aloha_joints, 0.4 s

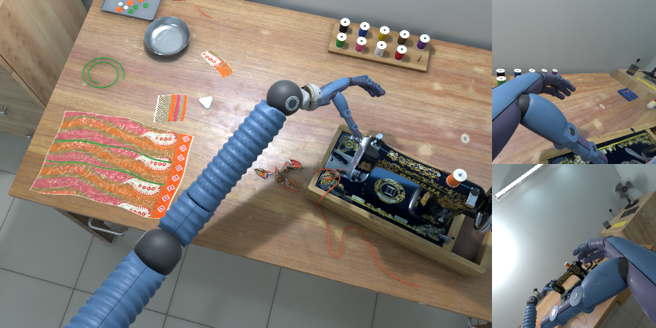R joints 51 40 -21 127 -121 52 -77, 661 -101 496, 14 99 -6, 99 -14 0, 116, tips 15 -27 139, 23 111 142, 6 111 142, -11 111 137. L joints 55 27 2 56 57 -54 31, 1039 520 179, 47 -75 -47, -84 -53 0, 116, tips 15 27 139, 23 -111 142, 6 -111 142, -11 -112 137. Torso joints 325. Camera 512 181 1337, 15 31 -94, 86 -50 -2
[0.956, 0.473, 0.027, 0.981, 0.989, -0.936, 0.549, 1.00, 0.015, 0.027, 0.139, 0.023, -0.111, 0.142, 0.006, -0.111, 0.142, -0.011, -0.112, 0.137, 0.884, 0.703, -0.364, 2.211, -2.116, 0.911, -1.347, 1.00, 0.015, -0.027, 0.139, 0.023, 0.111, 0.142, 0.006, 0.111, 0.142, -0.011, 0.111, 0.137, 0.325]

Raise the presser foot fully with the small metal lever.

[0.969, 0.431, 0.005, 0.957, 0.952, -0.897, 0.563, 1.00, 0.015, 0.027, 0.139, 0.023, -0.111, 0.142, 0.006, -0.111, 0.142, -0.011, -0.111, 0.137, 0.884, 0.703, -0.364, 2.211, -2.116, 0.911, -1.347, 1.00, 0.015, -0.027, 0.139, 0.023, 0.111, 0.142, 0.006, 0.111, 0.142, -0.011, 0.111, 0.137, 0.325]
